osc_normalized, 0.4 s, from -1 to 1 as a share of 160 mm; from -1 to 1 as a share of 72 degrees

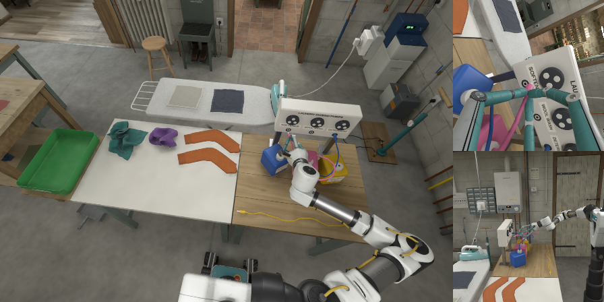R 674 -207 311, 90 7 -44, 34 -75 57, 3, tips 0 -9 199, 4 3 198, -8 6 199. Base. Camera 47 1 1145, 52 8 -85, 15 -99 -1

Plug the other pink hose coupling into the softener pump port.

[0.162, -0.028, -0.313, 0.077, -0.146, -0.091, 1.00, 0.000, -0.011, 0.005, 0.011, 0.006, 0.006, -0.011, 0.000, 0.006, 0.000, 0.000, 0.000]
